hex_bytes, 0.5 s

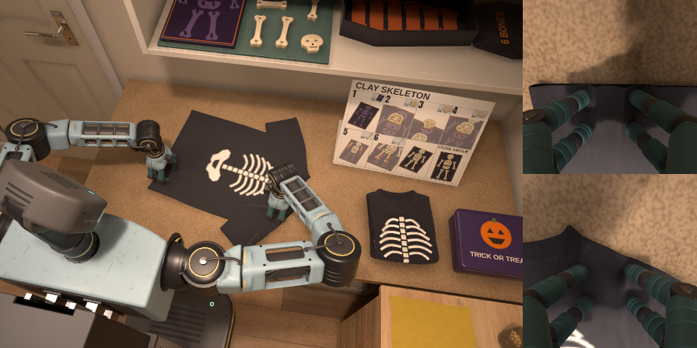R 58 1148 491, 0 100 0, -34 0 -94, 34, tips 19 -29 131, 19 22 131, -19 24 131, -19 -25 132. L -328 1148 628, 0 100 0, 34 0 94, 36, tips 19 27 132, 19 -25 131, -19 -25 131, -19 24 131. Base. Camera 1164, 0 88 47, 100 0 0

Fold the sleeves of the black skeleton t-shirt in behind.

7FF8037F5800800800C248008008008007B38038007AD8048007CD804800800800800800800C3C8008218038008537F680084E7F98007BC7F8800800800
